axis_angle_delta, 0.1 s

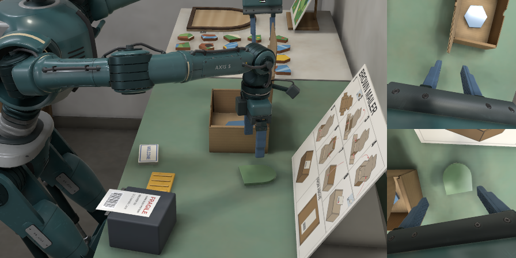R 578 -188 90, 0 1 -100, 25 -97 -1, 100. L 596 223 194, 6 -34 -94, -100 -2 -5, 40. Base. Camera 564 -1488 814, -9 88 -47, 100 9 -1

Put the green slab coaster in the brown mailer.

right position: 0.4 0.1 -1.9; rotation: -0.50 -0.74 0.45 0.7
left position: 0.0 0.0 0.0
base: 0.0 0.0 0.0
